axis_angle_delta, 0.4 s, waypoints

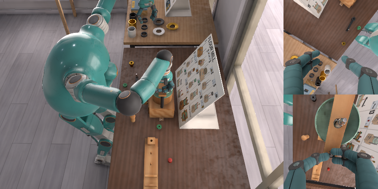R 444 -135 232, 0 1 -100, 96 28 0, 3, tips 0 -12 129, 12 8 130, -12 9 130. L 348 317 346, 1 -1 -100, -85 -52 0, 55, tips 0 37 145, 12 -36 147, -12 -36 146. Base. Camera 413 -934 1221, -6 62 -79, 100 5 -3

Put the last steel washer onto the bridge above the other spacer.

right position: 0.0 0.1 -0.8; rotation: 0.54 -0.84 0.03 0.1; gripper: 0.0; thumb: 0.0 0.2 -0.1; index: 0.0 -0.1 0.1; middle: 0.0 -0.2 -0.1
left position: 0.0 0.0 0.0; gripper: 5.6; thumb: 0.0 0.0 0.0; index: 0.0 0.0 0.0; middle: 0.0 0.0 0.0
base: 0.0 0.0 0.0
